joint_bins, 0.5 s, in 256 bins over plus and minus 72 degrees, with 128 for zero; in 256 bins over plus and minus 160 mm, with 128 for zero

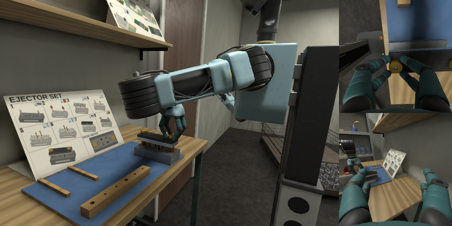R joints 11 30 32 100 -71 92 -147, 473 -320 1157, 46 89 -7, 89 -46 2, 112, tips 19 -66 131, 19 66 131, -19 66 131, -19 -66 131. L joints 68 45 -77 131 -104 97 80, 339 113 982, 0 0 -100, 100 -5 0, 18, tips 19 17 131, 19 -17 131, -19 -17 131, -19 17 131. Torso joints 755. Base. Camera 5 774 1226, 46 -87 -20, -88 -47 4

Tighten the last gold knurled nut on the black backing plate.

128 128 128 128 128 128 128 255 128 128 128 128 128 128 128 128 128 128 128 128 120 126 136 127 124 134 231 17 128 123 128 128 132 128 128 133 128 128 124 128 128 128 128 128
